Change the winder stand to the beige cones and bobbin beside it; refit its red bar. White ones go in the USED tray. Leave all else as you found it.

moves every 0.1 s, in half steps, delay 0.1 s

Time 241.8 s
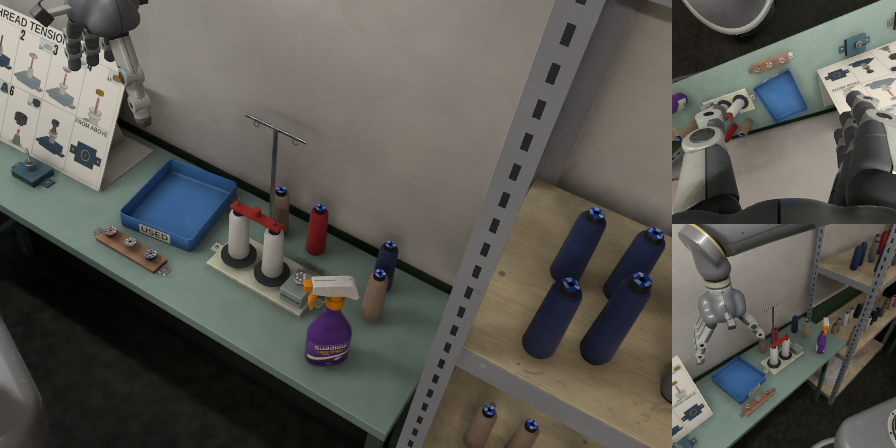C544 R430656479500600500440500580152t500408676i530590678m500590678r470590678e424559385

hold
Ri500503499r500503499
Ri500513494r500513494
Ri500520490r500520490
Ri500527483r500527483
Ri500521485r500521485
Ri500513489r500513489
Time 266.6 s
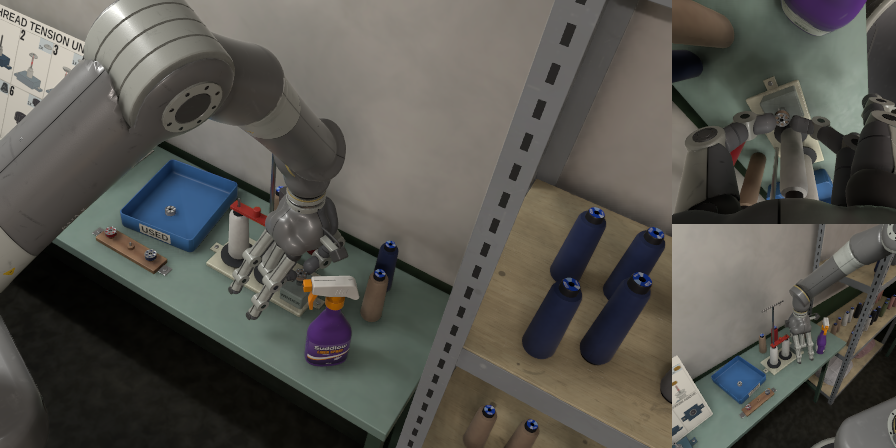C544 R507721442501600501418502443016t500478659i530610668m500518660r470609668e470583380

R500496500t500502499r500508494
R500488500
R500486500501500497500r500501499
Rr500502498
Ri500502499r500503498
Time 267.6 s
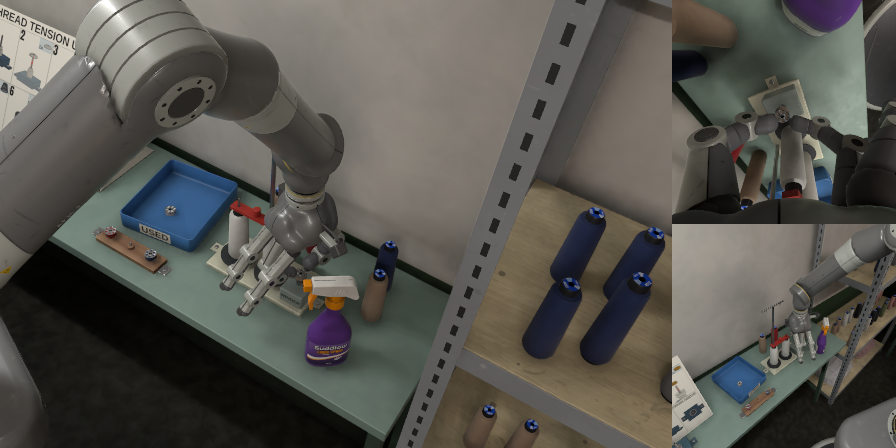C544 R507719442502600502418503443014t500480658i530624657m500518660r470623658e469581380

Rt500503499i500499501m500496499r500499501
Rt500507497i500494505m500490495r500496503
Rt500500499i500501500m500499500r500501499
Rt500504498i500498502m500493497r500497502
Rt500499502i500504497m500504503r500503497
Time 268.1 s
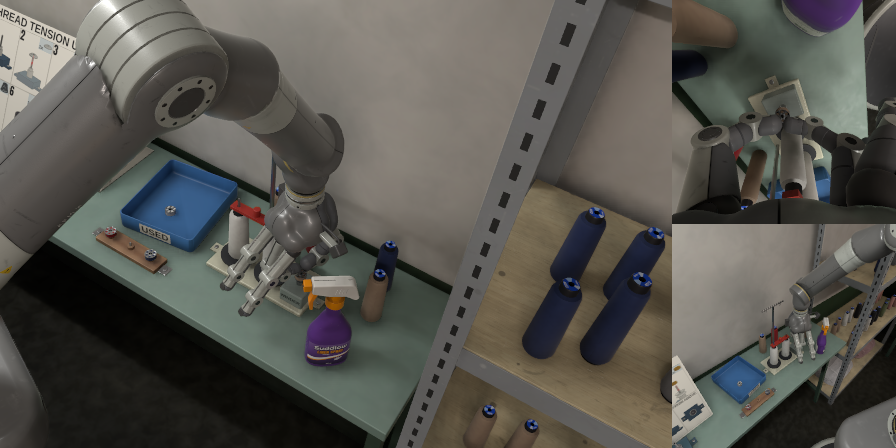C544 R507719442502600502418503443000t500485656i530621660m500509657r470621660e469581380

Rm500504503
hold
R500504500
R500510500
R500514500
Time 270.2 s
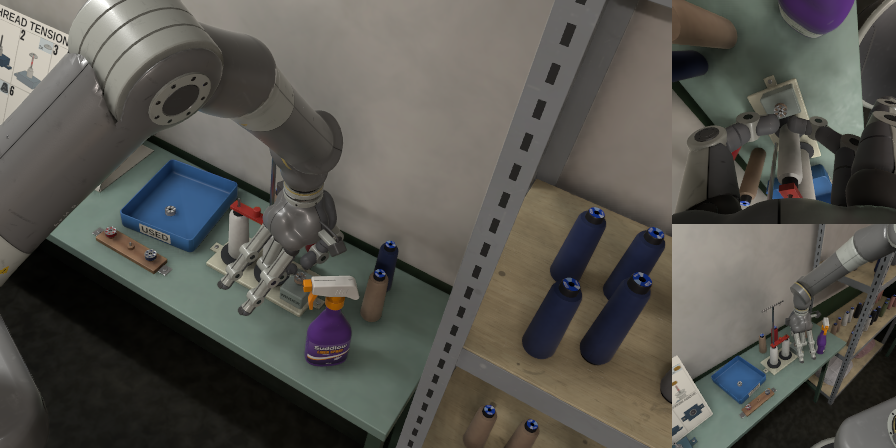C544 R506715441503600502418503444014t500480658i530618663m500517659r470624658e467578377

R491478482i500505496r500502498
R495490491i500505496
Ri500503497
hold
Ri500502498
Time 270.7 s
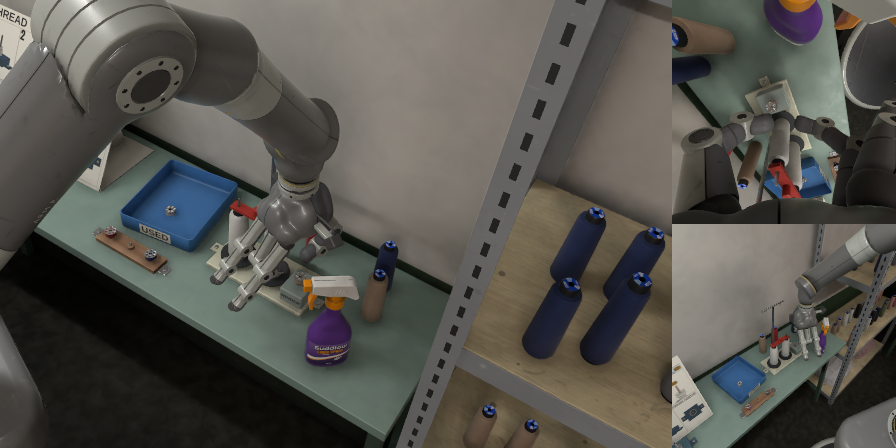C544 R505709437502600502418503443025t500475657i530623658m500523660r470623659e463574374

hold
Ri500504496
Rt500497503m500503502
Rt500485514m500517513
Rt500461521m500541520
Rt500445516i500504496m500551515
Rt500452506i500503497m500543505
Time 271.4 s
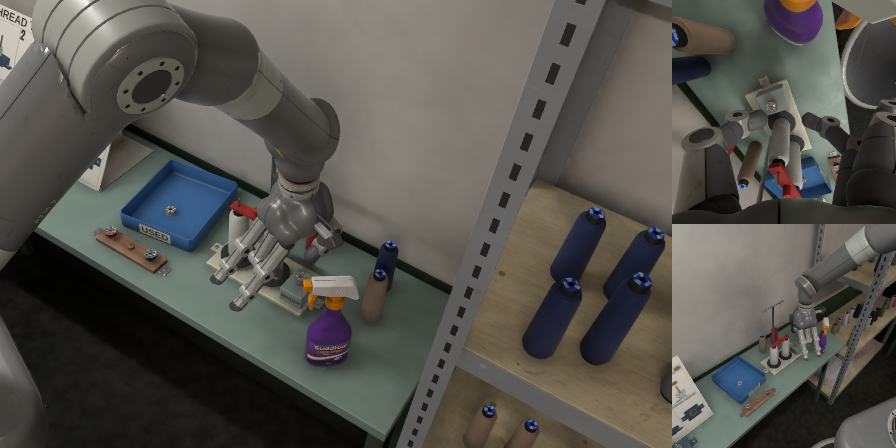C544 R505709437502600502418503443059t500459671i530622659m500542675r470623659e463574374

Rt500468497m500527498
Rt500484496m500515497
Rm500507498
hold
R496496502502504499500t500507500m500492500r500502498
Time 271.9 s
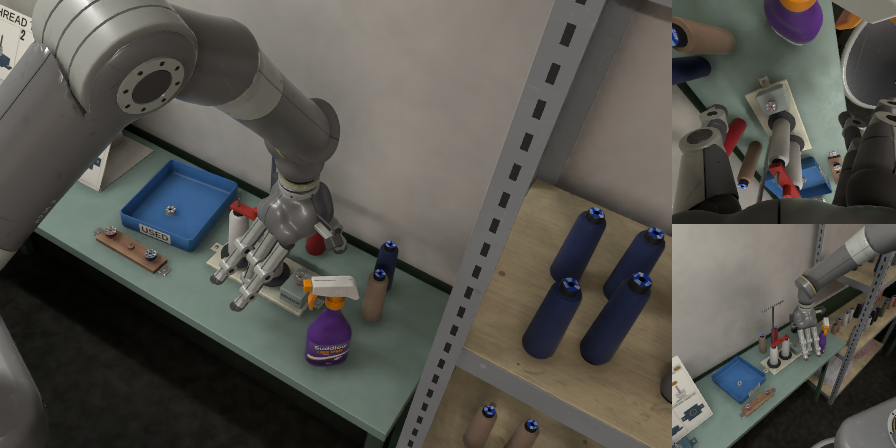C544 R505709437502600502418503443152t500409676i530621660m500590678r470623659e463574374

R492490506504512500500t500511500m500488500
R488482511509520500500t500511500m500489500
R483476515511528499500t500509499m500490499r500502498
R480470517512532498500t500507499m500489499
R480470517512534498500t500506500m500489500
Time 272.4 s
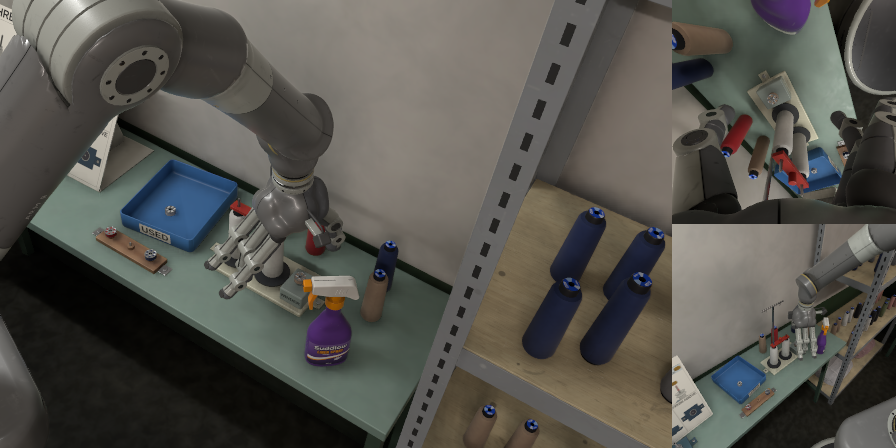C544 R502705439504600507410506457131t500421676i530621660m500576678r470622659e459571372

R480470517513534500500t500506500m500488500
R480470517513534500500t500507499m500487500
R481470519512534498500t500508499m500488500
R478472518512534498500t500509500m500488500
R480474517513532500500t500509500m500488500
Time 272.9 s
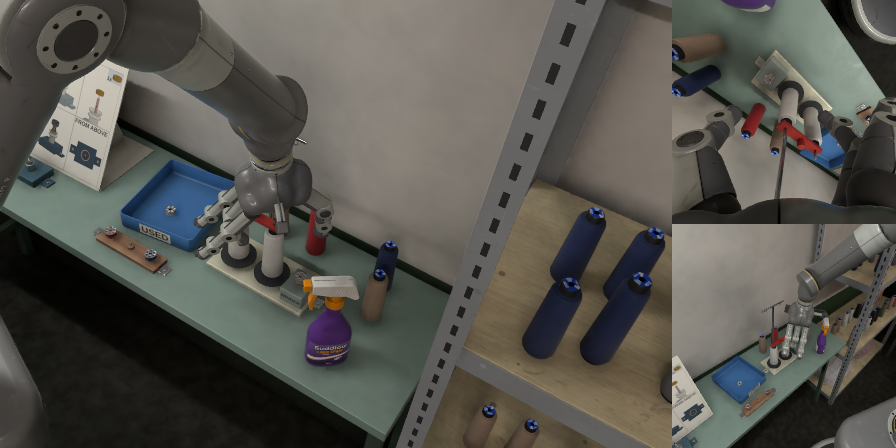C544 R497697445509598517401511490102t500431676i530621660m500556678r470622660e449564371

R481476515513532500500t500509500m500488500
R482478514512534498500t500510500m500488500
R482478514514534497500t500510500m500490500
R481482512514534497500t500510500m500495500
R482484509512534498500t500510500m500497500
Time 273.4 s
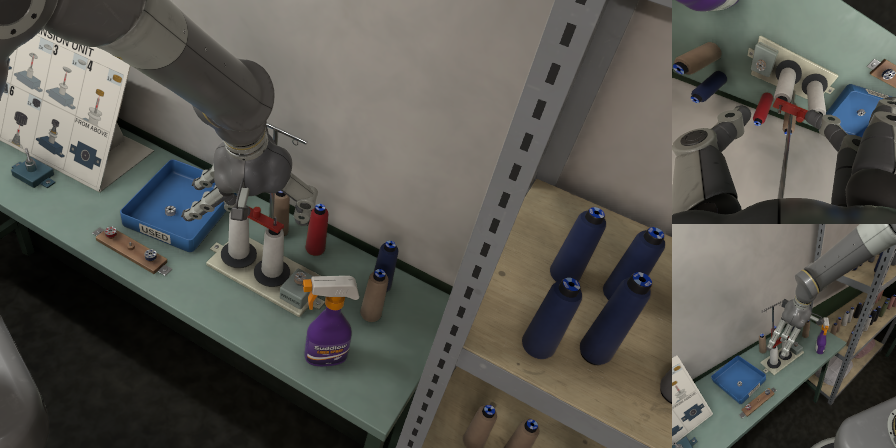C544 R491690449518595525404512523072t500444676i530621660m500539678r470622660e438558370

R483486511513534500500t500512500m500498500
R484488508513534500500t500512500
R486490507512534498500t500502500i500503497m500496500
R485494506512534498500t500507499i500501499m500486497r500500499
R487494505512534498500t500501500i500504496m500499500r500503497
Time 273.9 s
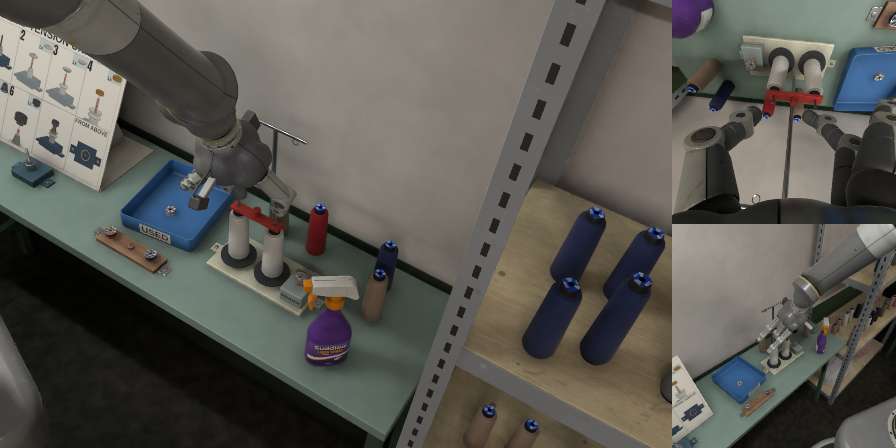C544 R487687452528591529417508555054t500458676i530621660m500535678r470622660e427555372

R488496502512532498500t500510499i500502498m500492498r500502498
R488496504512532498500t500503500i500503497m500508501r500505496
R487498505512534498500
R487500505512534498500i500503497r500505496
R488500502512534498500i500506494m500503501r500504496
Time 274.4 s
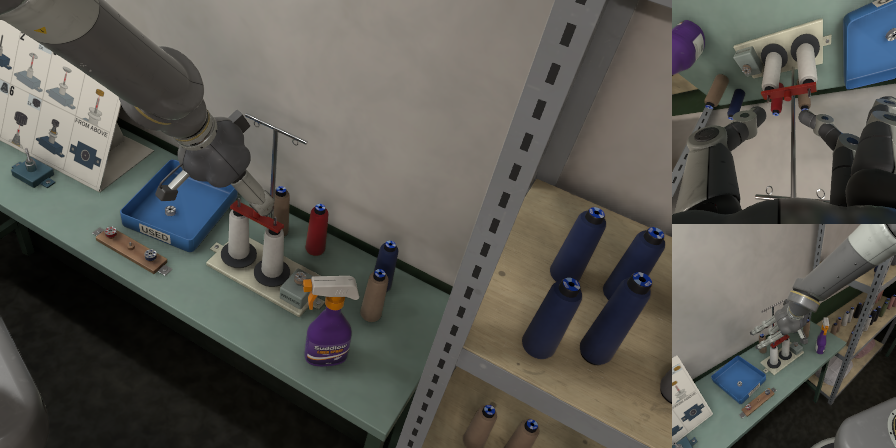C544 R484685453539587530438501579046t500463676i530619662m500533677r470621660e418554375

R488498502512534498500r500502498
R488498504512532498500i500507494
R491498505511528499500
R495498503508522498500e480502513
R496498500506514499500
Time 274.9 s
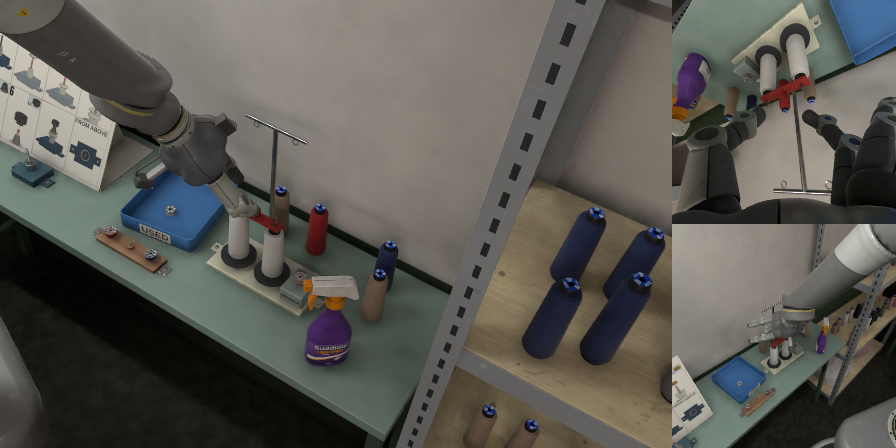C544 R481685454549583526464492593050t500463676i530622659m500536678r470625657e411555379

R496500500
R500500500500502500500
R500502500
hold
hold
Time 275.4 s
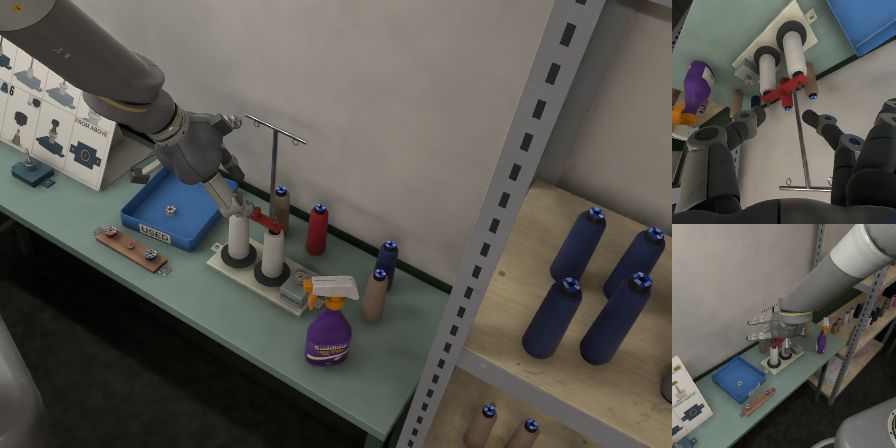C544 R480685454551582525471490595050t500463676i530625657m500536678r470625657e409555380

R505512502t500502500m500497500
R512526505t500510500m500489500
R515532508t500511500m500488500
R514530509t500502500m500496499
R513528507t500509498i500498502m500487496r500496504
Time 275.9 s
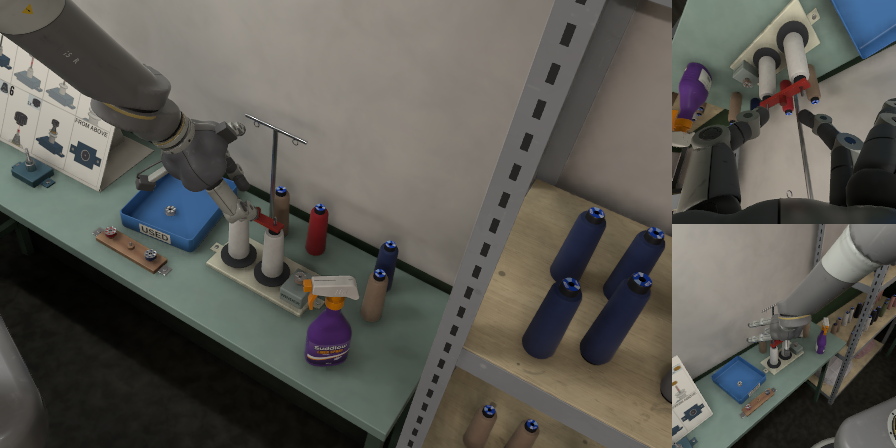C544 R483690455551582525470490595034t500470676i530625657m500527678r470625657e409557386

R514528506t500502500i500500499m500499500r500500499
R513524504t500508498i500498501m500489497r500497502
R509520504t500501501i500502498m500502502r500502498
R505510502t500504499i500503497m500494498r500501500
R503502501t500510497i500501500m500485495r500496504
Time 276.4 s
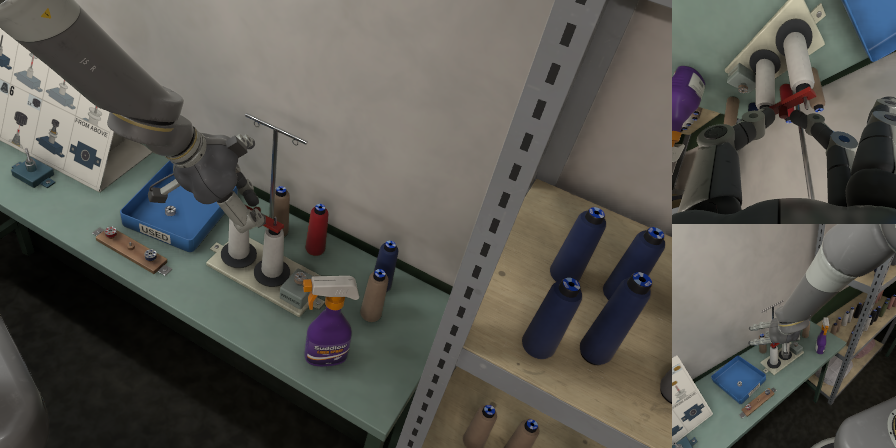C544 R486697457551582525470490595019t500476675i530619662m500518676r470623658e408562396

R500500500t500499501i500505496m500504501r500501500
Rm500508503
Rt500495502m500511503
Rt500496502m500504502
Rm500501500
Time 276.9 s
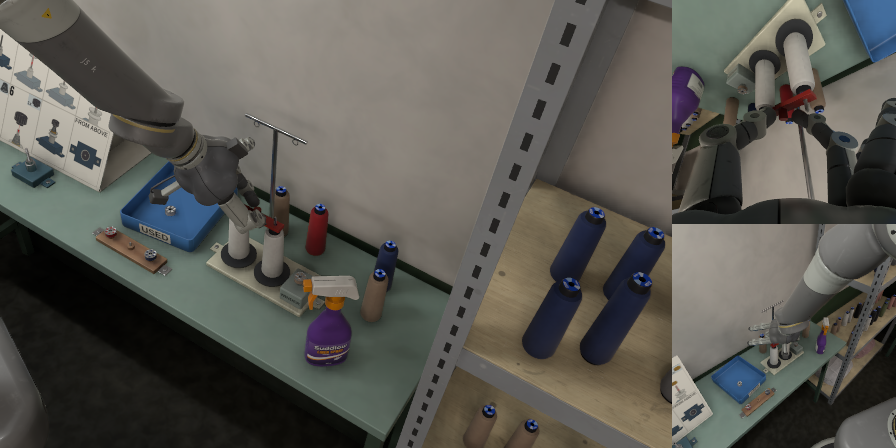C544 R486697457551582525470490595022t500477675i530624657m500522678r470624658e408562397

Rt500504500m500495500
Rt500506500m500494500
hold
Rt500507500m500494500
Rt500507499m500494499
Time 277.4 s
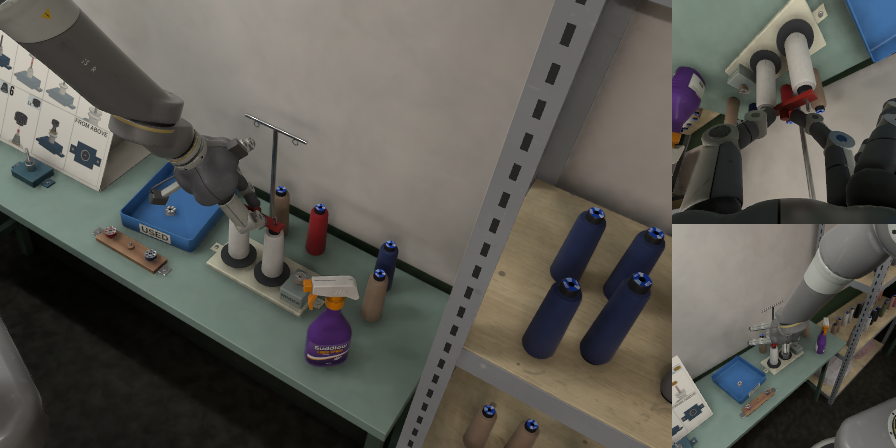C544 R486697456551582525471490595017t500477677i530625657m500518679r470624658e408562397

Rt500508499m500499500
Rt500509498m500499499
hold
Rt500509498
hold
Rt500508499
Rt500508499m500498499
Rt500509498
Rt500510498
Rt500507497i500499501m500494498
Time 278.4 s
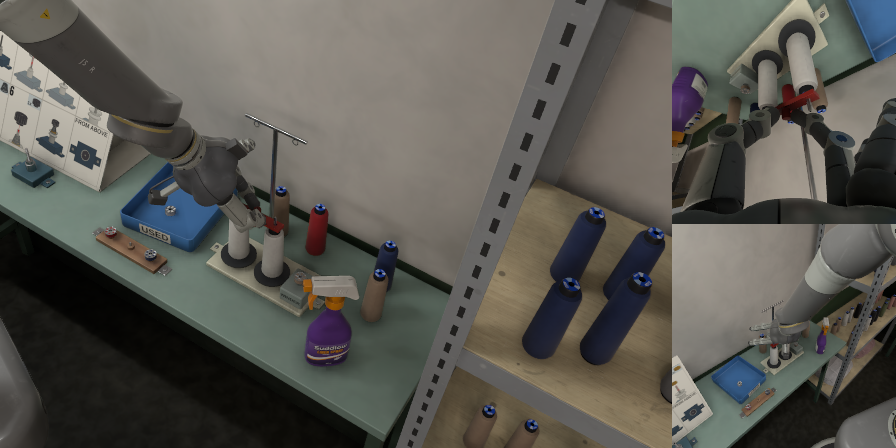C544 R486697456552582524471490595014t500482678i530625657m500519679r470624658e408562396

Rt500509496i500495504m500489496r500496503
Ri500493506r500493506
Ri500493506r500492507
Ri500492506r500495504
Ri500492506r500496503
Ri500492505r500497502
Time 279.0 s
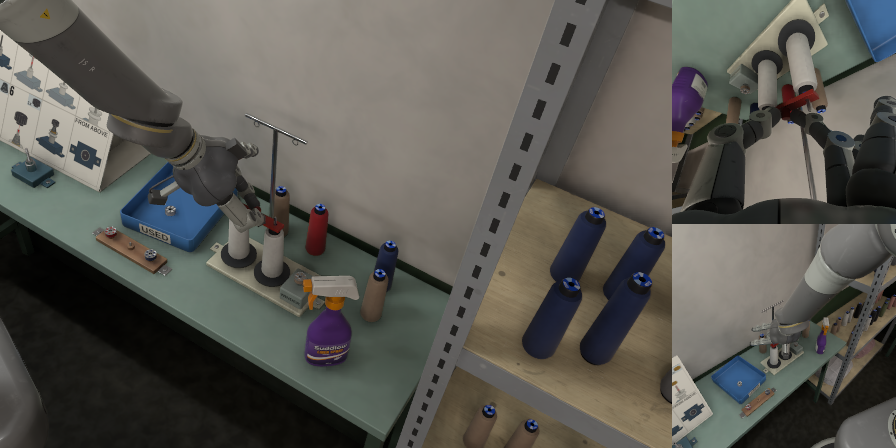C544 R486697456552582524471490595011t500484676i530616664m500518679r470615666e408562396

R502494508i500493505
R502480508i500493504r500499501
R503468505i500494503m500492497r500497502
R502460504
R497464504500500500500i500496502r500498501
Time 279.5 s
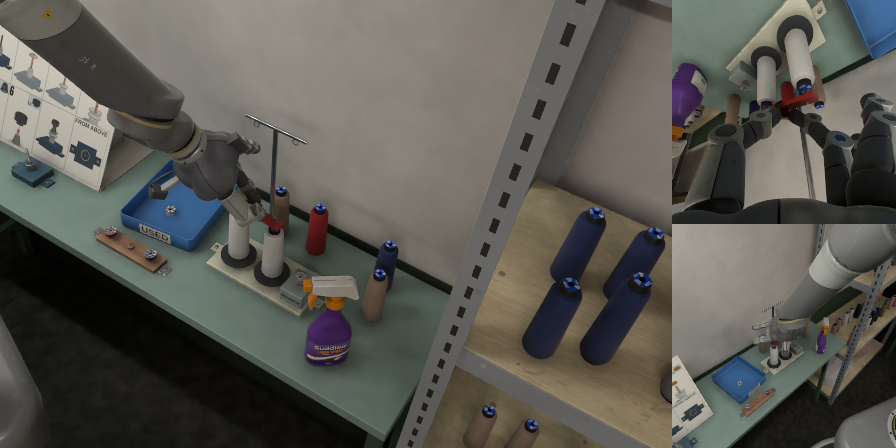C544 R486694456551582524471490595008t500484676i530604672m500516678r470611668e410560392

R491472500500502500500
R479490495500508500500i500497502r500498501
R466514486500514500500r500497502
R451538480500520500500t500506498i500499500m500494498r500497502
R436554477500526500500i500501499m500493498
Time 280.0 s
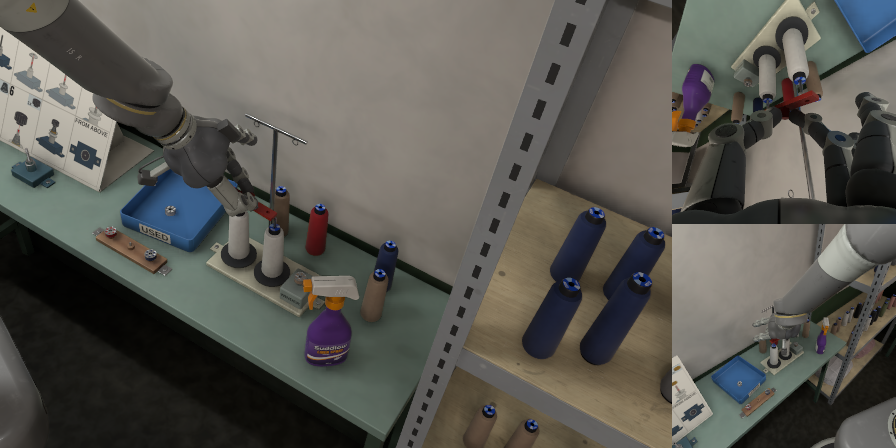C544 R482689455553582521477490597008t500485676i530600674m500516678r470607670e409557387

R432566477500532500500i500501499m500492497
R433576483500534500500
R438582489500534500500i500499500
R444586491498532501500
R455586492498524501500e464560575
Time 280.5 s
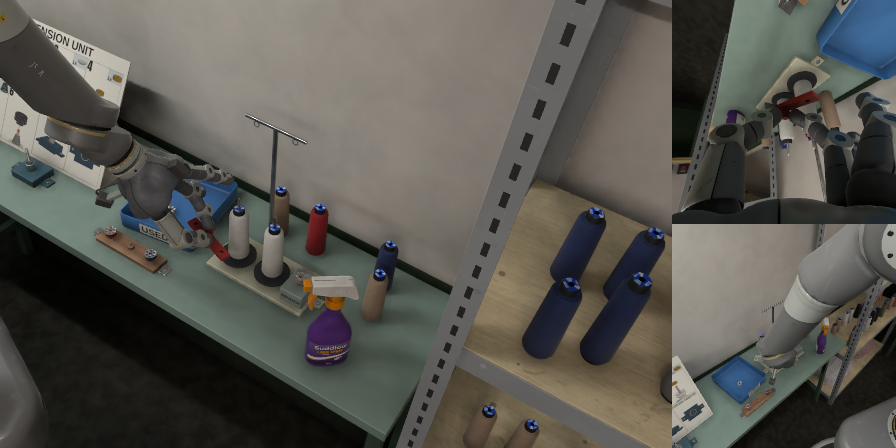C544 R465708450557582506506489599008t500485676i530600673m500517678r470605672e399566403

R473580496500514500500e467560567
R488564499501506502500e477550550
R497544499e488534533
R500530500501500502500
R500522500
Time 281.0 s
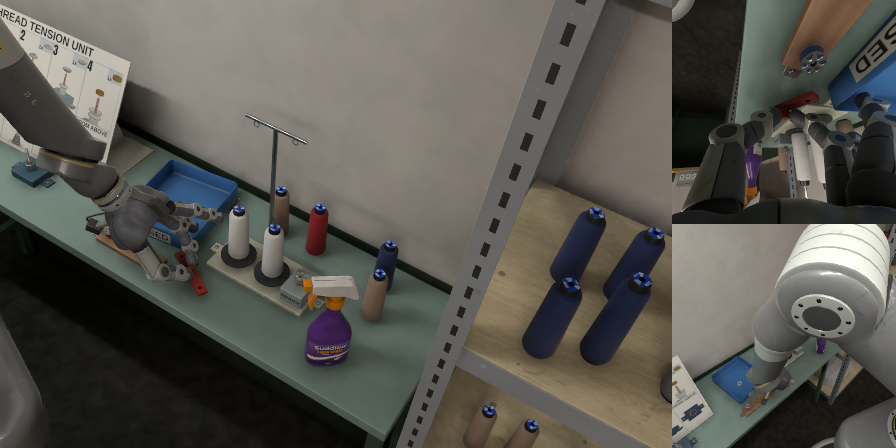C544 R458727448557582498519490598008t500485676i530599674m500517678r470605672e391581419

R500514500
hold
R500502500
hold
hold
Rt500503499m500496499
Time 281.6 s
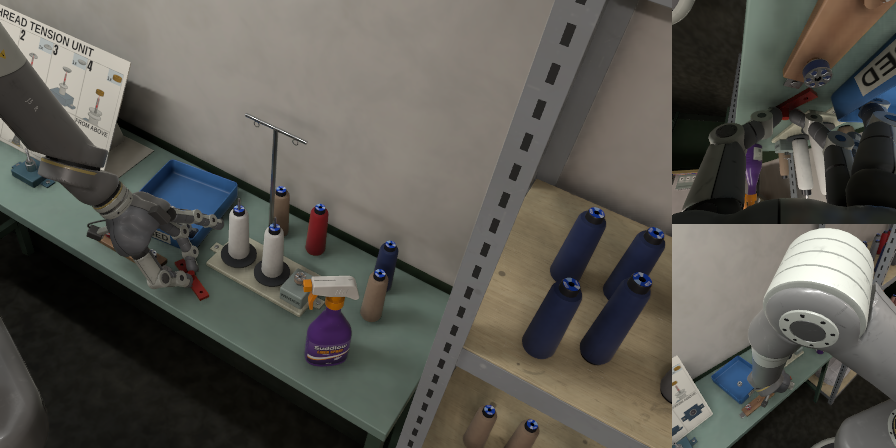C544 R458730448557582498519490598009t500485676i530599674m500517678r470605672e390583421

Rt500499500m500499500
Rt500498500m500501500
Rt500497500m500503500
Rt500496500m500504500
Rt500490500i500507496m500508500r500505496
Rt500489500i500516491m500504500r500512491
Rt500490500i500518489r500514490
Rt500492500i500515490r500513491
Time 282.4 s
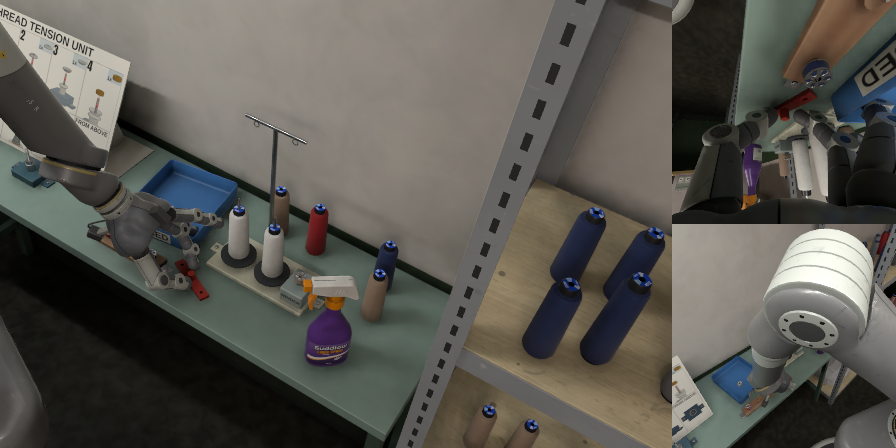C544 R458731448557582498519490598023t500478676i530607670m500524678r470610668e390583421

Ri500510492r500508493
Ri500506495r500504496
Ri500504497r500504496
Rr500503497
Rt500499501r500503497
Rr500503497
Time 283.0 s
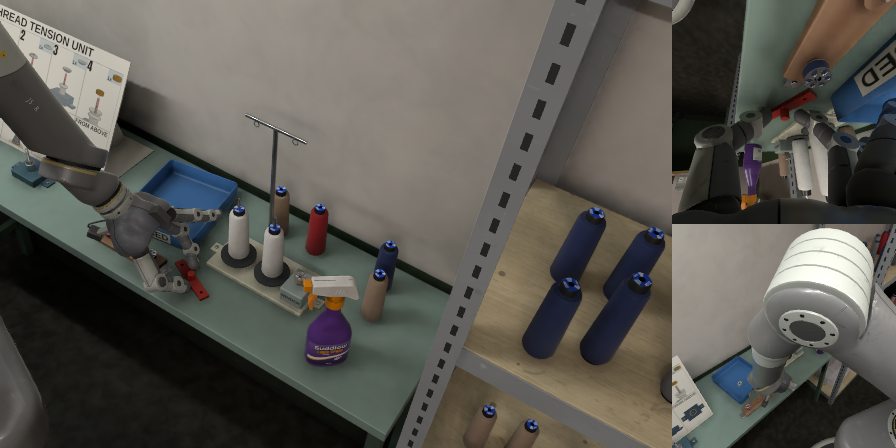C544 R458731448557582498519490598029t500472675i530625657m500524678r470619662e390583421

R494488501t500489501m500510500r500503497
R482466500t500483500m500513500r500506494
R477440503500496500500t500489500
R480422506500492500500t500497500
R497422511497484499500
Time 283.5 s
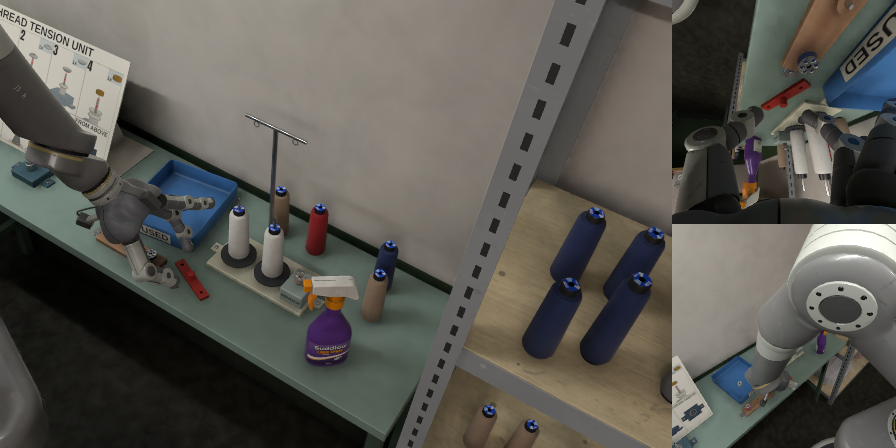C544 R454721449557582499516490598053t500459676i530624657m500536679r470618662e391577415

R523430518496476500500t500502500
R542438521496468500500
R552440523496464500500
R552438523496464497500
R550442523496466497500
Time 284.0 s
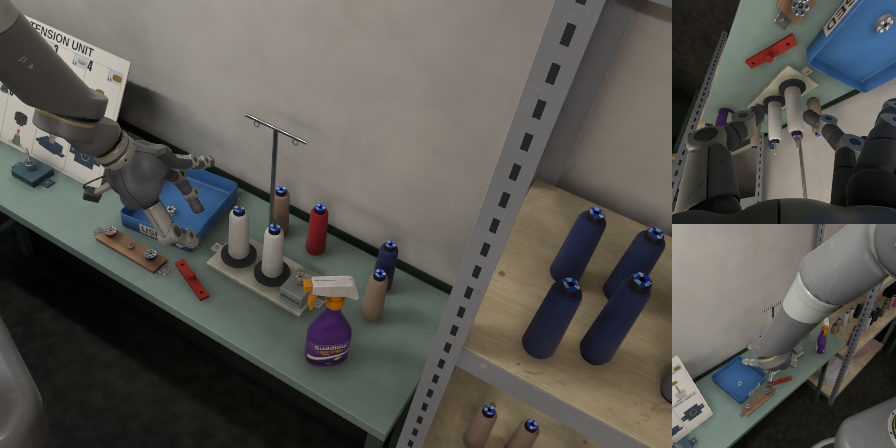C544 R462702454555583512489493599053t500461676i530624657m500537679r470619662e399564399

R542452521497472499500
R531464516497480499500
R518478509499488498500
R507490505500494500500
R503498501
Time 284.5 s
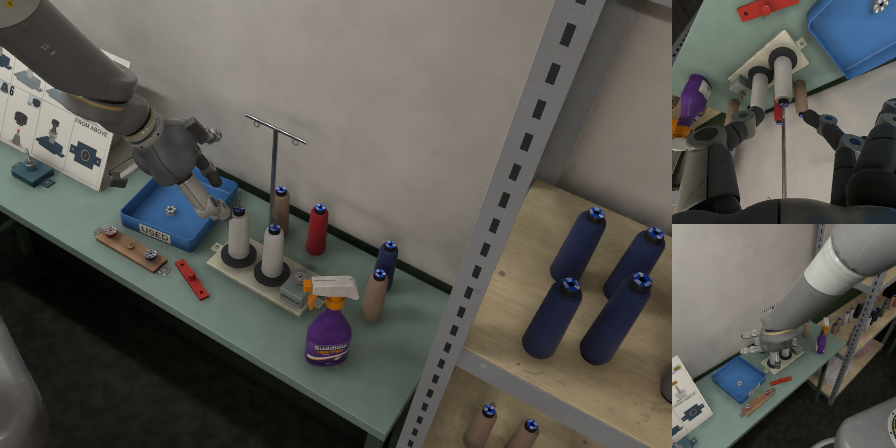C544 R471692459552583521469496595053t500461676i530624657m500537679r470619662e406558389

hold
hold
hold
hold
R508520503
R517540507
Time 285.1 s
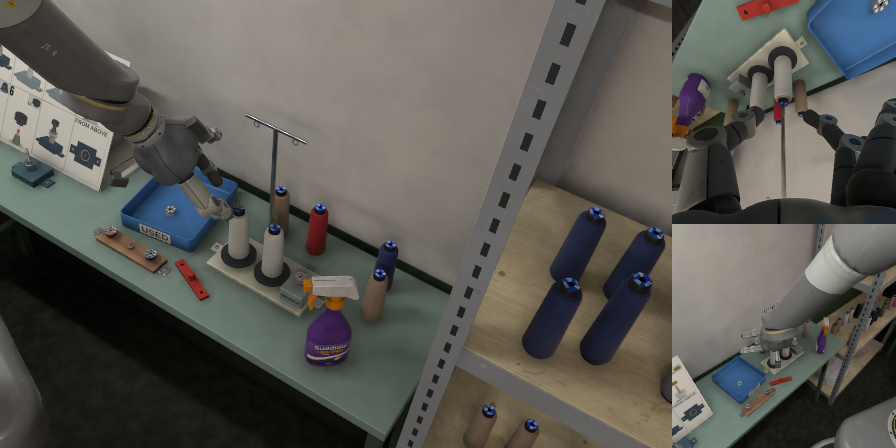C544 R471693459552583521469496595053t500461676i530624657m500537679r470619662e406558389

R522548509
R520546508
R516538505
R514532506
R512526505
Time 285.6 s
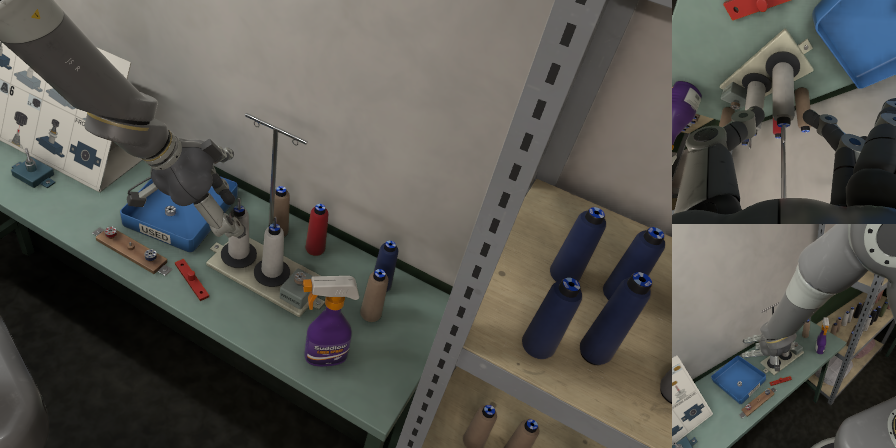C544 R476705461552583521469496595053t500461676i530624657m500537679r470619662e405565402

R509522504
R507512501
hold
hold
hold
